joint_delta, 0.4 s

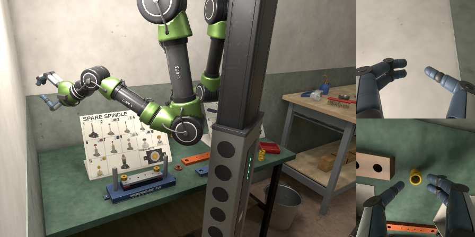R joints 39 3 82 37 -101 68, 405 -403 869, 0 0 -100, -26 -97 0, 46, tips 0 -32 146, 12 31 146, -12 31 147. L joints 18 -20 139 1 -66 -1, 511 355 1235, 96 29 4, 4 2 -100, 32, tips 0 25 129, 12 -24 131, -12 -24 131. Torso joints 790. Base. Camera -348 861 1489, 46 -81 -37, -86 -51 4

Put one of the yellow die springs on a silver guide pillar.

R499511427494551463500t500500500i500500501m500500501 L500500500500500500501t500500500i500500500m500500500
